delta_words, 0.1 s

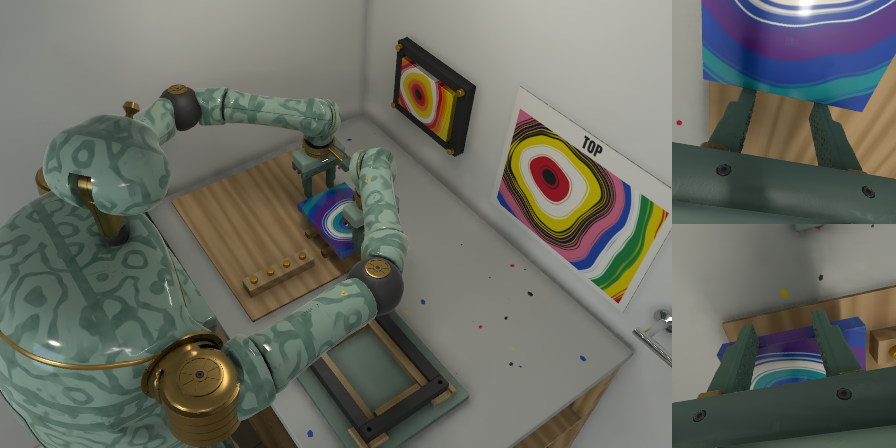R 71 1029 894, 0 100 -2, -83 0 -55, 48. L -40 1029 1060, -2 100 2, -83 0 -55, 48. Base. Camera 1118, 0 74 68, 100 0 0

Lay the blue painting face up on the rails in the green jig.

R right 4 up 3 near 41 tipaway 1 ccw 1 tipleft 1 L right 9 up 3 near 48 tipnear 1 B500500500
